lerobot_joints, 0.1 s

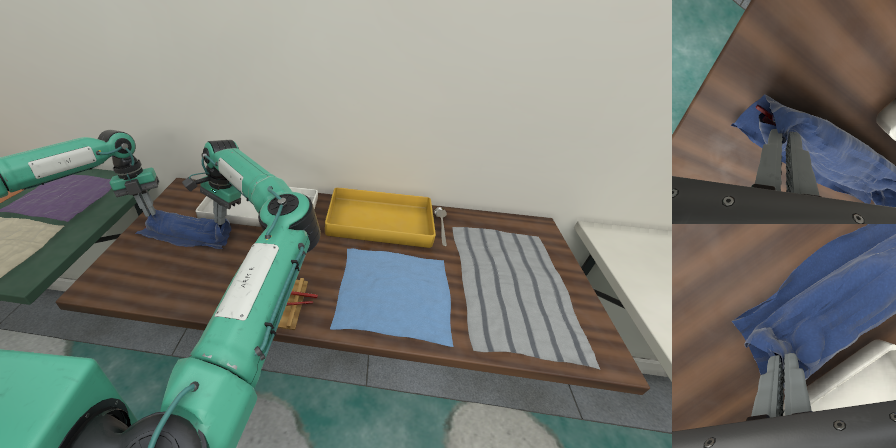R joints 99 12 -102 56 -67 83 -111, 738 -46 65, -7 17 -98, 47 88 12, 3. L joints 99 24 -101 58 -68 86 -124, 750 171 65, -8 -17 -98, 41 -90 12, 6. Torso joints 473. Base. Camera -41 -431 698, 78 4 -62, 8 -100 4
{"right_j1.pos": 98.9, "right_j2.pos": 12.4, "right_j3.pos": -101.7, "right_j4.pos": 56.0, "right_j5.pos": -67.3, "right_j6.pos": 83.0, "right_j7.pos": -111.0, "right_grip.pos": 3, "left_j1.pos": 98.7, "left_j2.pos": 23.6, "left_j3.pos": -101.5, "left_j4.pos": 57.6, "left_j5.pos": -68.1, "left_j6.pos": 86.0, "left_j7.pos": -123.5, "left_grip.pos": 5, "t1.pos": 472.8, "forward.pos": 0.0, "left.pos": 0.0, "turn_left.pos": 0.0}

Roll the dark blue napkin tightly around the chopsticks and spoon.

{"right_j1.pos": 99.7, "right_j2.pos": 14.3, "right_j3.pos": -102.2, "right_j4.pos": 60.6, "right_j5.pos": -66.9, "right_j6.pos": 79.9, "right_j7.pos": -99.5, "right_grip.pos": 6, "left_j1.pos": 99.2, "left_j2.pos": 26.1, "left_j3.pos": -101.4, "left_j4.pos": 61.9, "left_j5.pos": -67.3, "left_j6.pos": 83.8, "left_j7.pos": -113.5, "left_grip.pos": 6, "t1.pos": 472.8, "forward.pos": 0.0, "left.pos": 0.0, "turn_left.pos": 0.0}
